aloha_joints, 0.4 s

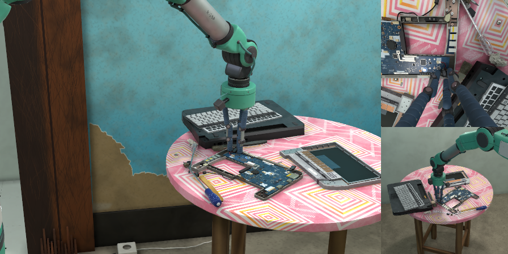R joints -32 56 23 53 0 48 -49, 810 481 25, 0 0 -100, -99 17 0, 23. Torso joints 164. Camera 347 -1217 821, 17 91 -39, 98 -18 1
[-0.554, 0.972, 0.403, 0.925, -0.005, 0.841, -0.847, 0.18, 0.164]

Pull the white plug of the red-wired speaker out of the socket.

[-0.554, 0.971, 0.403, 0.926, -0.005, 0.841, -0.847, 0.08, 0.164]
